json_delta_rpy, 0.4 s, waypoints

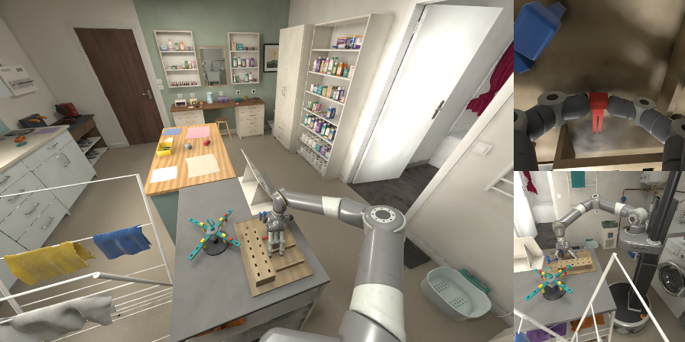R 588 176 887, -12 15 -98, -93 -36 6, 15, tips 0 -21 157, 30 100 175, 0 17 160, -30 99 175. Base. Camera 27 169 1738, 80 12 -58, 14 -99 0

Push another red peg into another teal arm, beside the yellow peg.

{"arm": {"position": {"x": 4.5, "y": -11.7, "z": 50.9}, "rotation": {"roll": -1.0, "pitch": -0.1, "yaw": -3.1}, "grip": 0.00, "thumb": {"thumb_x": 0.0, "thumb_y": 3.3, "thumb_z": -2.3}, "index": {"index_x": 0.0, "index_y": -0.5, "index_z": 0.3}, "middle": {"middle_x": 0.0, "middle_y": -6.4, "middle_z": -2.9}, "ring": {"ring_x": 0.0, "ring_y": -0.5, "ring_z": 0.3}}}
